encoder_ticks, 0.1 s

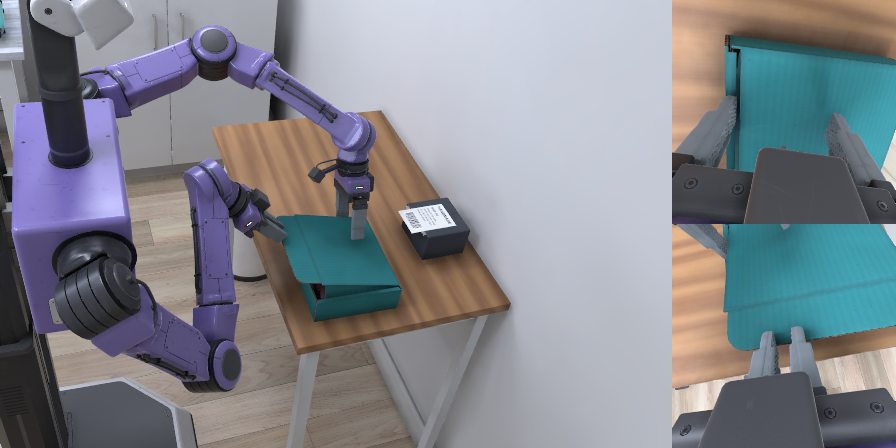R joints 33 3 118 122 -127 -151 120, 425 39 120, 70 0 -71, 1 -100 0, 16. L joints 106 22 60 71 -33 -73 57, 600 70 88, 1 -30 -95, 0 -95 30, 90. Torso joints 675. Base. Camera 94 -995 1151, 30 68 -67, 95 -29 13
2425,2077,3387,3437,605,327,3416,16,3250,2295,2734,2858,1670,1219,2701,90,675,0,0,2048

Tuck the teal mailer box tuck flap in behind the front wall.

2435,2085,3382,3429,602,347,3413,16,3243,2295,2736,2855,1673,1221,2697,90,675,0,0,2048
